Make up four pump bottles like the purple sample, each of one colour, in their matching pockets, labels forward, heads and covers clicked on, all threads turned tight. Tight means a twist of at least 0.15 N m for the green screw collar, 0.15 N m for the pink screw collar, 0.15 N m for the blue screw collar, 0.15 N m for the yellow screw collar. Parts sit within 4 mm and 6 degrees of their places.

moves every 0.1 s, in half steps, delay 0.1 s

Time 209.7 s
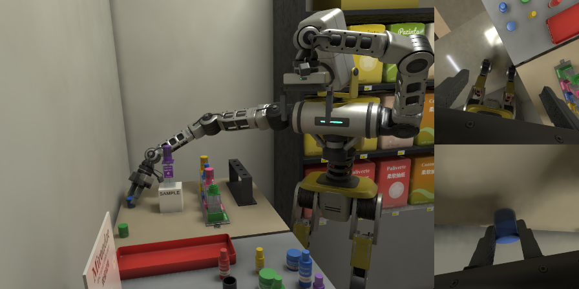C514 R402637569456579457569500428033e491563605 L560541474500600500414500551110e631500476

R507476505500492500500
R517456511500486500500
R540440520500476500500
R564432528500466500500
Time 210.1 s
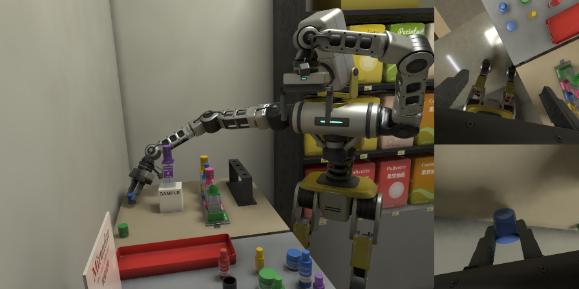C514 R404632570458579455573500432033e492560608 L560541474500600500414500551110e631500476

R579432527499462498500
R586436518499460498500
R591440511499460498500
R593442506499462498500
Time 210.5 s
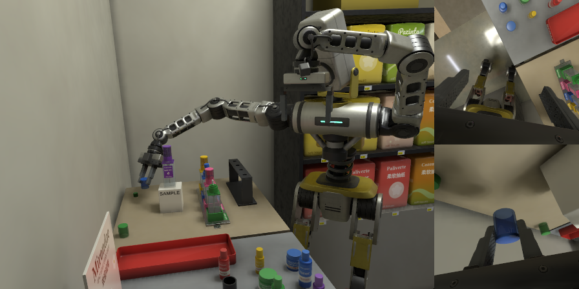C514 R420617576472579446589501454033e501547622 L560541474500600500414500551110e631500476

R595444500499462498500
R597446497499460498500
R597450492500460500500
R598452490500462500500
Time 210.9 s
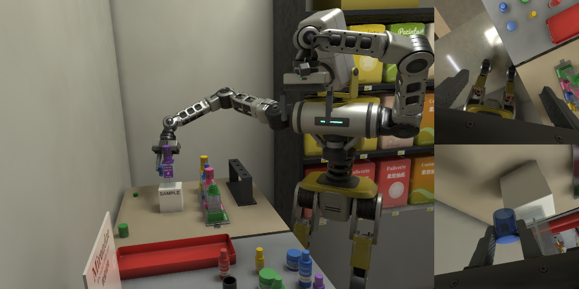C514 R441604577489579440598500482033e512538632 L560541474500600500414500551110e631500476

R599452487499462498500
R600456484499460498500
R603462481499460498500
R601468482499462498500
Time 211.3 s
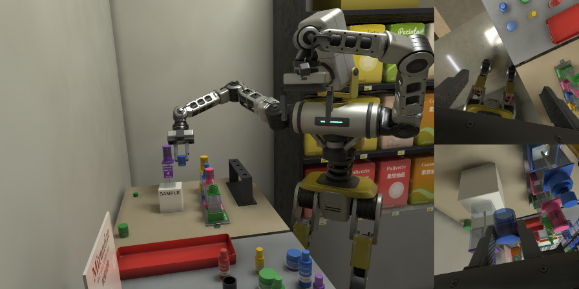C514 R463594574506579439599501511033e522531638 L560541474500600500414500551110e631500476

R586484487499472498500
R566500493499482498500
R537504497
R512502498
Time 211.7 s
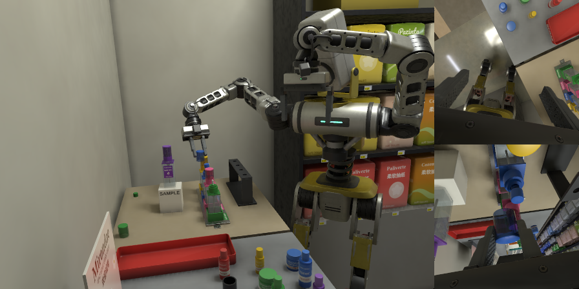C514 R481590571519579442595500531033e530529641 L560541474500600500414500551110e631500476

hold
hold
R510506511
R518516518501498502500
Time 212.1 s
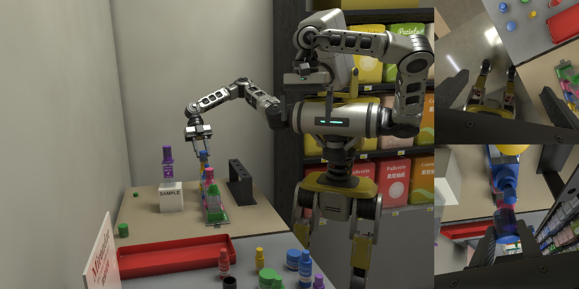C514 R483591571520579442595500532033e530528641 L560541474500600500414500551110e631500476

R514530513506498503500
R506540503511500503500
R501542497511500503500
R501534497508500503500
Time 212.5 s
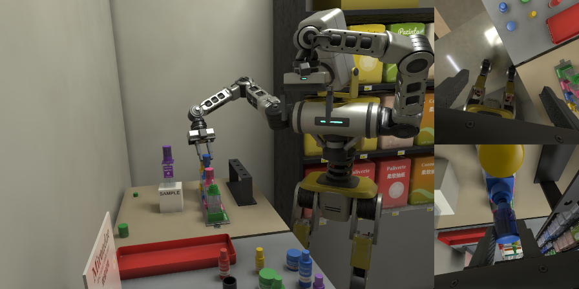C514 R486597574519582445594500533033e532528642 L560541474500600500414500551110e631500476

R501520502505500502500
R499510503
R498504505499500498500
R497502508495500498500
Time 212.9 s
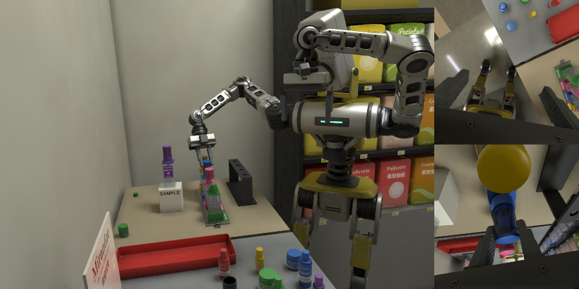C514 R486602574518584449594500533033e530527641 L560541474500600500414500551110e631500476

R498502505490500498500
R498504501487500496500
R499506498
R501510497
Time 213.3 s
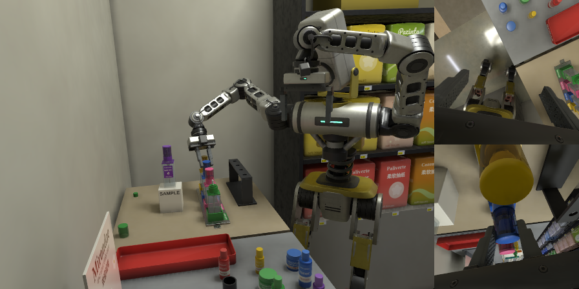C514 R486603575520580443594500533033e530530642 L560541474500600500414500551110e631500476

R501514497
R502522499
R501524497
R499522498502500499500
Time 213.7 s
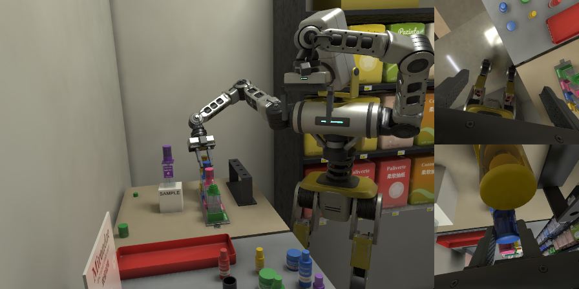C514 R486603574520579441594501533033e530531642 L561541475500600500414500551110e631500476

R499512498
R499506498
R499504498
hold
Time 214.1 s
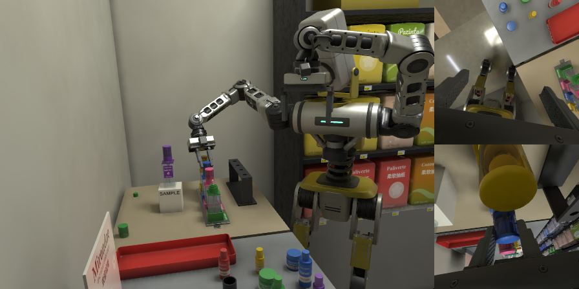C514 R486603574520579442594500533033e530531642 L561541474500600500414500551110e631500476

hold
R500500500500500500514
R500496500
R500478500
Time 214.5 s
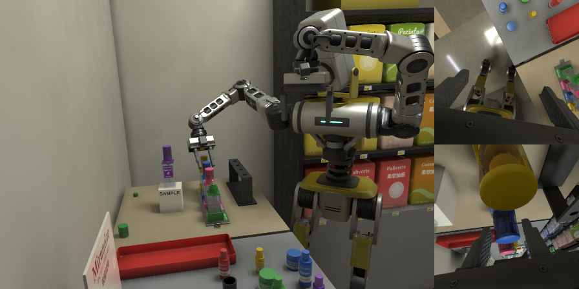C514 R486603574520579442594500533047e530531642 L560541474500600500414500551110e631500476

R498458501
R492442506
R484438513
R468462521500506500500
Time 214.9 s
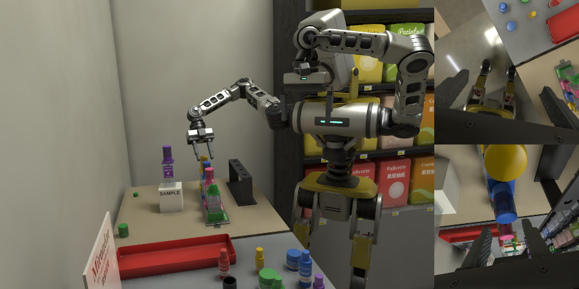C514 R484593575520579442594500533047e532529642 L560541474500600500414500551110e631500476

R451494528502514499500
R437522530504530500500
R429540532505546502500
R428548531507554501500
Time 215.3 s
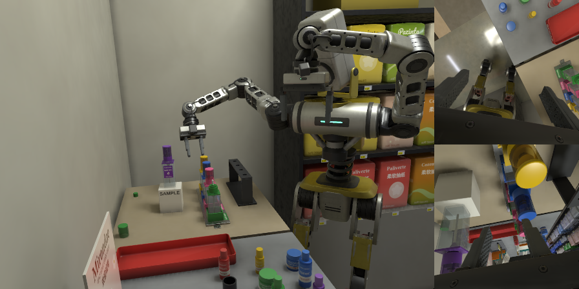C514 R473593581510580441599500516047e531529641 L560541474500600500414500551110e631500476

R426550527507554501500
R423550526507554501500
R425548525509554500500
R424548523508554498500
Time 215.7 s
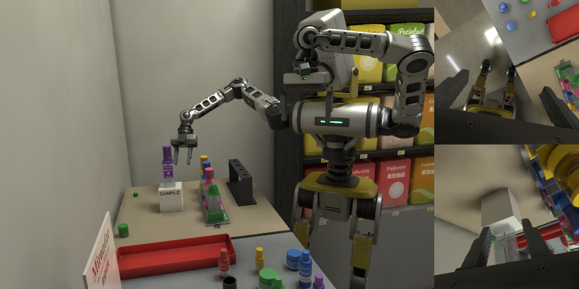C514 R456604587486583446597500475047e526529639 L560541474500600500414500551110e631500476

R423548522508554498500
R422546520507554496500
R422544518507554496500
R422542518507556496500
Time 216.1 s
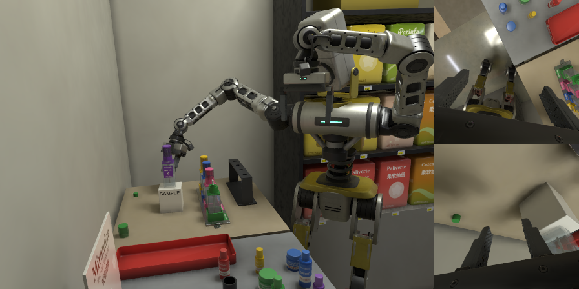C514 R439614592469587460579500438047e516528632 L560541474500600500414500551110e631500476

R421540516504554495500
R418540515504554495500
R417540514503554494500
R421538509503552494500
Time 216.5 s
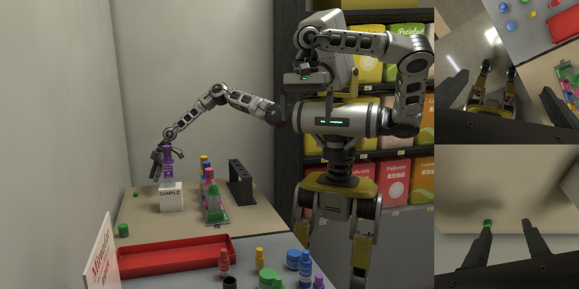C514 R421623596460589479547500412047e503532620 L560541474500600500414500551110e631500476

R425536507502548495500e462588470
R437534508502548495500e476610483
R449532511502550495500e485624476
R469526509502538495500e492594471
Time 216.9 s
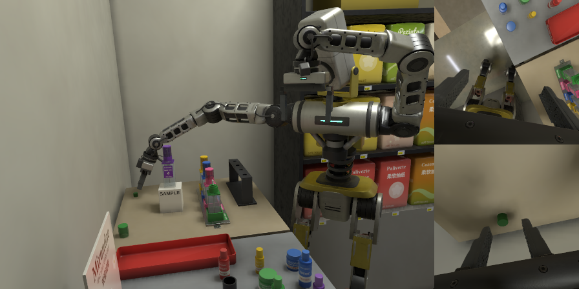C514 R406631597460591495512499401047e494551613 L560541474500600500414500551110e631499475

R488512504501518497500
hold
hold
hold
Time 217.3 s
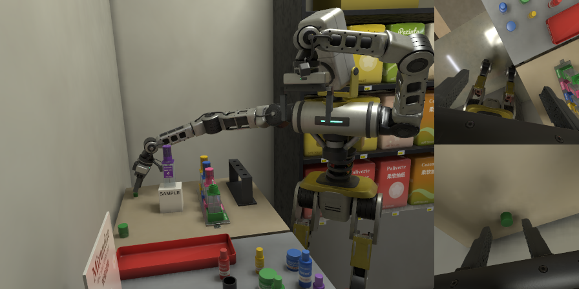C514 R403634598461592500499500400047e493563609 L560541474500600500414500551110e631499475

hold
R493512499
R487524500501502502500
R488526499
R493516499500500500500
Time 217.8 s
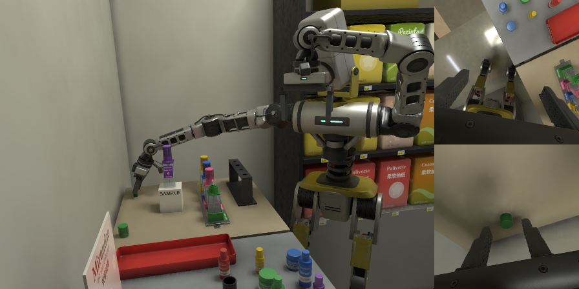C514 R402636598461592501498500400047e492567606 L560541474500600500414500551110e631499476

R497508499
hold
hold
hold
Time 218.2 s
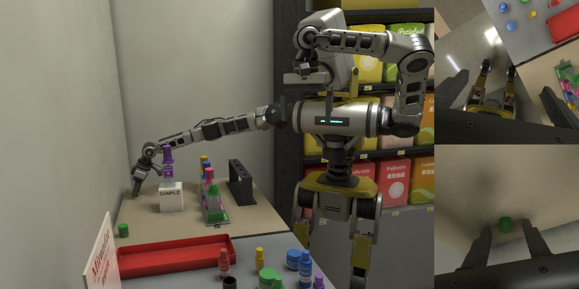C514 R401639598461592501498500400047e492570603 L560541474500600500414500551110e631499475

R500500500500500500462
R500498500
hold
hold
hold
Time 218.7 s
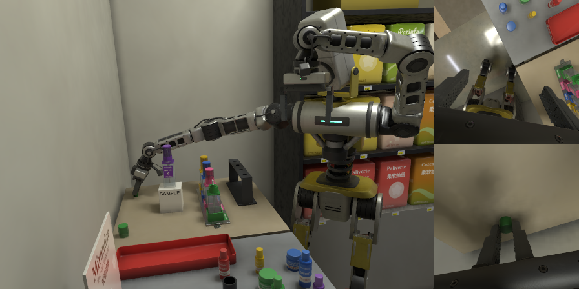C514 R401638598461592501498500400018e492570603 L560541474500600500414500551110e631499475

hold
R500492500500496500500
R500482500500492500500
R509470504500480500500
R522462507500466500500
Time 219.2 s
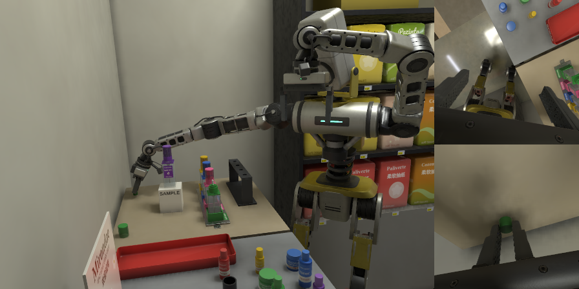C514 R401636598461592499503500400018e492569604 L560541474500600500414500551110e631499475

R530458505500460500500
R534462500500462500500
R538468500499464498500
R545468504499462498500
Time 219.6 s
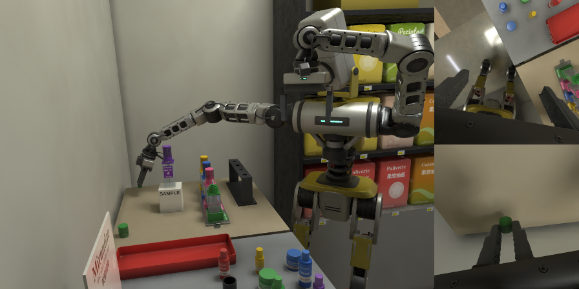C514 R408627599462592489532501405018e494551612 L560541474500600500414500551110e631499476

R548466502497458499500
R551464498497456499500
R552466496499456498500
R551466494502456499500
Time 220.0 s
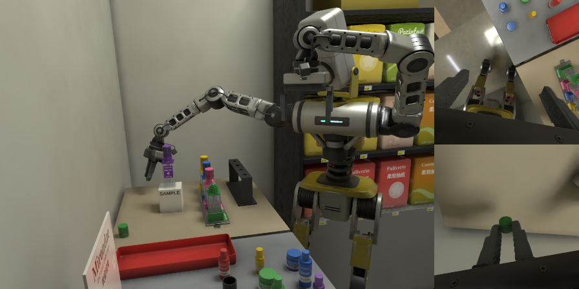C514 R418620600468592476560500420018e498536616 L560541474500600500414500551110e631499475

R551466489500456500500
R549466486499454498500
R548468484499454498500
R549468481500456500500
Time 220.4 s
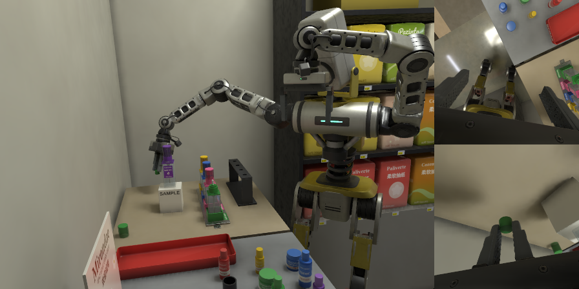C514 R429612597478592467583500445018e505529621 L560541474500600500414500551110e631499475

R547466478500456500500
R546466476500456500500
R543466475500456500500
R543466473500456500500
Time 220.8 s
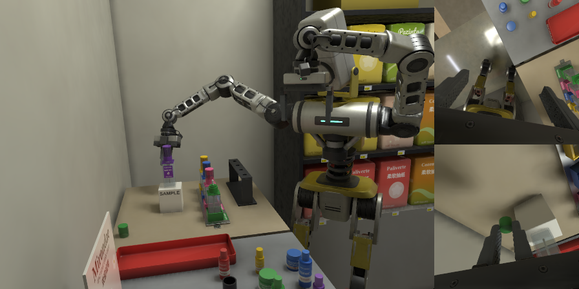C514 R440605592490592462597501476018e510524624 L560541474500600500414500551110e631499475

R543468471500456500500
R543468469499456498500
R542468467501456497500
R540470464500456500500
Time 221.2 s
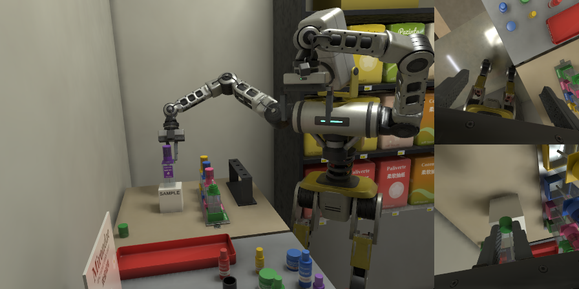C514 R450597586503592461600500510018e513522626 L560541474500600500414500551110e631499476

R540472464500456500500
R537470463500458500500
R536472461500458500500
R537474458499456498500
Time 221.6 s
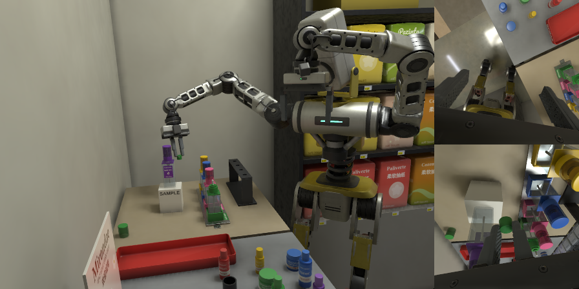C514 R458590578516592465591501542018e513520625 L560541474500600500414500551110e631499476

R536476457499456498500
R534478457500456500500
R535478455500456500500
R534480453500456500500
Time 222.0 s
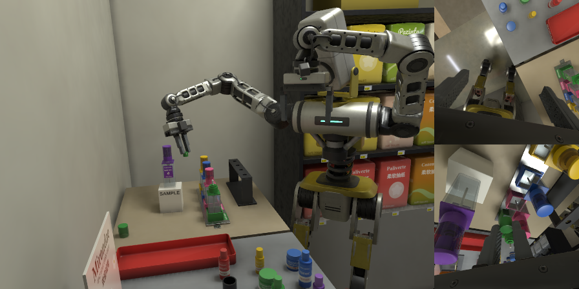C514 R466585568527592472571501570018e511521624 L560541474500600500414500551110e631499476

R533484451500456500500
R531486450499458498500
R531490450499458498500
R532494449500456500500e467516467
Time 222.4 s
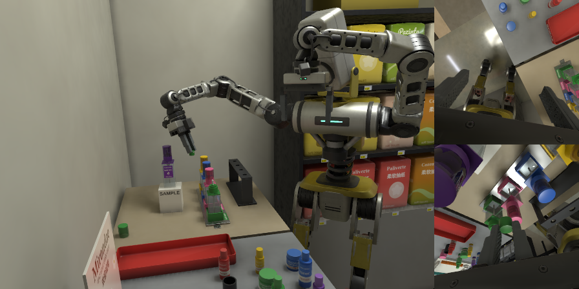C514 R474581557535592483544500590018e505525619 L560541474500600500414500551110e631499476

R532500449500456500500e466516461
R531506448500458500500e469514457
R530512449500458500500e473502453
R530520453497456499500e480486448
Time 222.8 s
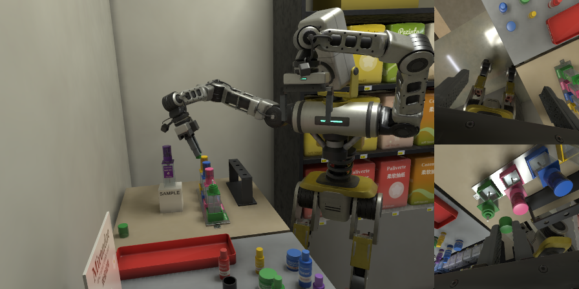C514 R481582546539592496511499599018e498528611 L560541474500600500414500551110e631499475

R528528458497456499500e486480447
R526536464500456500500
R525542469500458500500
R518538479498458501500e487502457
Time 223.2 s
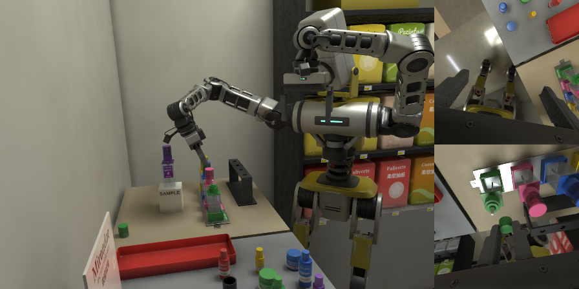C514 R487589538538592510477499597018e495525599 L560541474500600500414500551110e631499475

R511530487498460501500e490504467
R506516495499476498500
R502504499500492500500
R500500500
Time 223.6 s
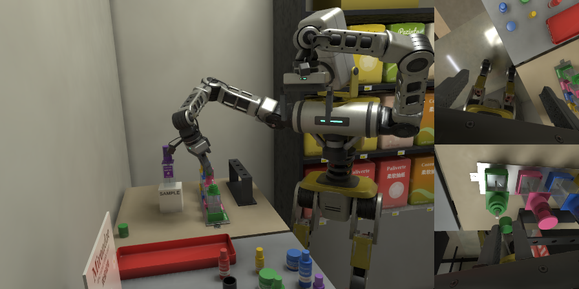C514 R489594535535592518455500589018e493524591 L560541474500600500414500551110e631499475

hold
R502502499
R512506492
R519512485
R516514487
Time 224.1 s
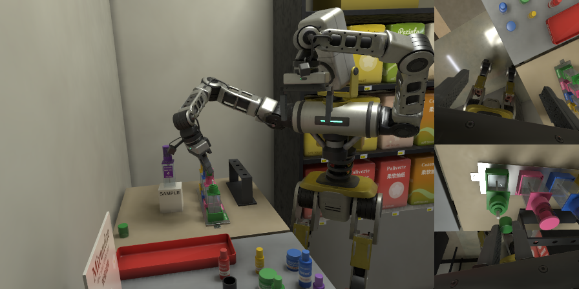C514 R490595534535592518455500589018e493524591 L560541474500600500414500551110e631499475

R506514495
R502514499
R500514500
R500518500
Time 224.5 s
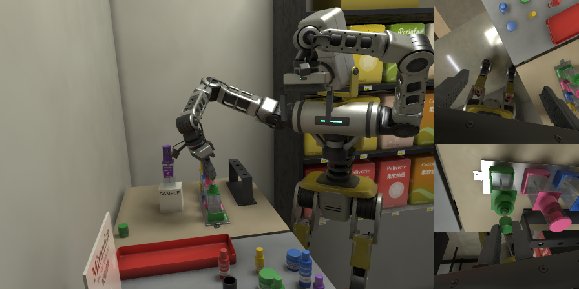C514 R493598533535592518455500589018e492524589 L560541474500600500414500551110e631499475

R500524500
R498530501
R498536501
R498536501
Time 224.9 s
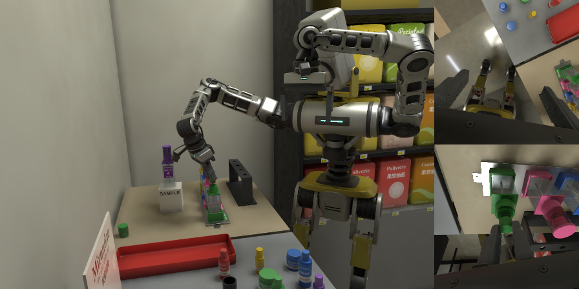C514 R493601533535592518455500589018e492525587 L561541475500600500414500551110e631499475

R498532501
R499518503
R499504503
R501502502
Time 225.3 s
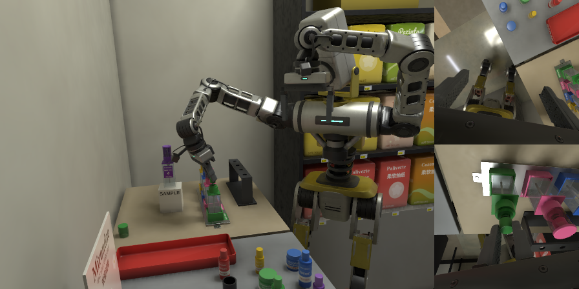C514 R493601533535592518455500589018e492525587 L561541475500600500414500551110e631499475

hold
R500502500
hold
R500500500500500500516
